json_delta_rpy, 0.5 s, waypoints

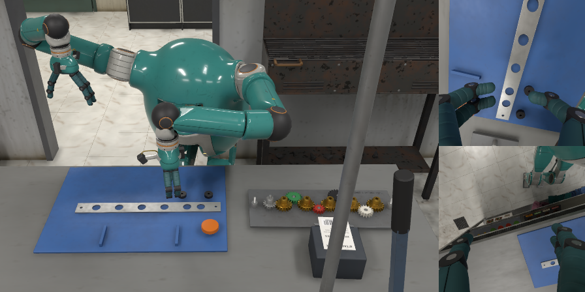R 301 -319 210, 0 0 -100, 0 100 0, 126, tips 0 -75 146, 12 74 147, -12 74 147. L 517 94 86, 0 0 -100, -90 -44 0, 48, tips 0 33 130, 12 -32 130, -12 -32 131. Base. Camera 1439 471 902, -80 -21 -56, -25 97 0

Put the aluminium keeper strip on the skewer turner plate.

{"right": {"position": {"x": 0.0, "y": 0.0, "z": 0.5}, "rotation": {"roll": 0.1, "pitch": -0.1, "yaw": 0.0}, "index": {"index_x": 0.0, "index_y": -0.1, "index_z": 0.0}, "middle": {"middle_x": 0.0, "middle_y": -0.1, "middle_z": 0.0}}, "left": {"position": {"x": 18.3, "y": -72.6, "z": -25.4}, "rotation": {"roll": -0.1, "pitch": -0.7, "yaw": -11.7}, "thumb": {"thumb_x": 0.0, "thumb_y": 0.2, "thumb_z": 0.4}, "index": {"index_x": 0.0, "index_y": -0.1, "index_z": -0.1}, "middle": {"middle_x": 0.0, "middle_y": -0.5, "middle_z": -0.8}}, "base": {"forward": 0.0, "left": 0.1, "turn_left": 0.0}}
